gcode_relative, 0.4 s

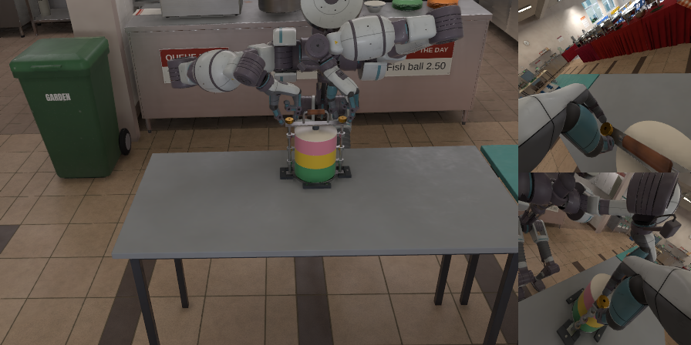R 655 -177 235, -5 11 -99, -39 91 12, 17, tips 21 32 153, 23 83 154, 9 55 81. L 649 10 234, 2 3 -100, -57 -82 -3, 18, tips 21 -31 153, 23 -85 155, 9 -54 93. Camera 2251 -185 1001, -85 -6 -53, -4 100 -4

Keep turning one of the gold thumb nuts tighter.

T1 G91 G1 X0.2 Y2.0 Z-0.6 A0.1 B0.0 C-1.8 S15.6
T1 M100 (thumb) 0.0 0.9 0.0
T1 M100 (index) 0.0 4.7 0.3
T1 M100 (middle) 0.0 -1.0 11.9
T2 G91 G1 X0.2 Y0.0 Z0.0 A0.2 B0.0 C-1.7 S11.6
T2 M100 (thumb) 0.0 -3.6 0.0
T2 M100 (index) 0.1 2.8 0.1
